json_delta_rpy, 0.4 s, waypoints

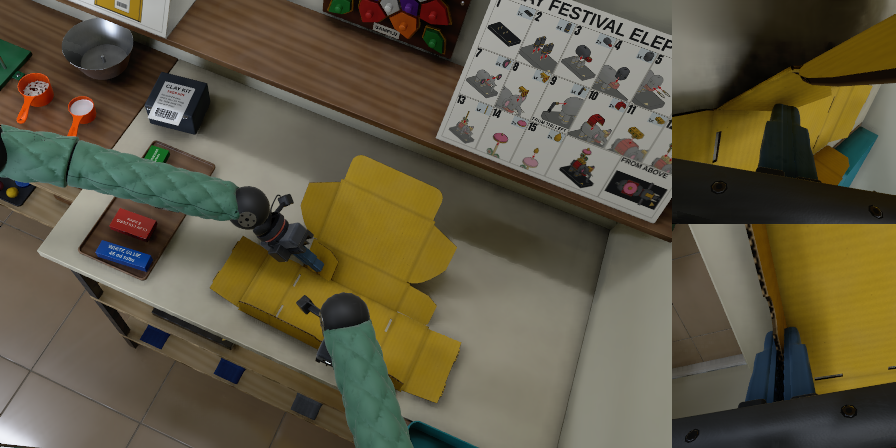R 683 -272 48, 0 0 -100, 98 22 0, 3. L 814 -125 41, 18 -74 -64, 15 -62 77, 0. Camera 350 -406 1281, 41 22 -89, 60 -80 8

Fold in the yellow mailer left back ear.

{"right": {"position": {"x": -0.9, "y": -0.3, "z": -1.2}, "rotation": {"roll": 0.0, "pitch": 0.4, "yaw": 0.7}, "grip": 0.00}, "left": {"position": {"x": -62.9, "y": 42.6, "z": 22.0}, "rotation": {"roll": 0.1, "pitch": -0.1, "yaw": 0.1}}}
